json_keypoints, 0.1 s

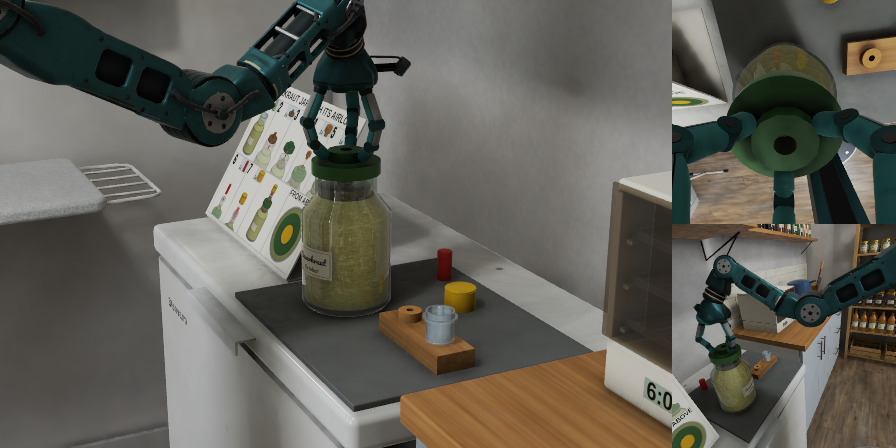R 599 284 259, 0 0 -100, -48 -88 0, 52, tips 0 -34 151, 30 17 152, -30 17 152. Base. Camera 116 -1259 663, 28 91 -31, 96 -29 -1
{"arm": {"points": [599.0, 284.0, 379.0, 616.4, 315.6, 258.9, 581.4, 252.1, 259.0], "thumb": [0.0, -34.4, 151.5], "index": [30.1, 17.4, 151.7], "middle": [-29.8, 17.2, 151.7]}, "base": [0.0, 0.0, 0.000]}

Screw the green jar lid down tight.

{"arm": {"points": [599.5, 283.4, 377.0, 602.0, 321.6, 256.9, 596.9, 244.6, 257.1], "thumb": [0.0, -36.4, 150.7], "index": [31.0, 17.6, 151.2], "middle": [-32.5, 19.1, 151.5]}, "base": [0.1, 0.0, 0.000]}
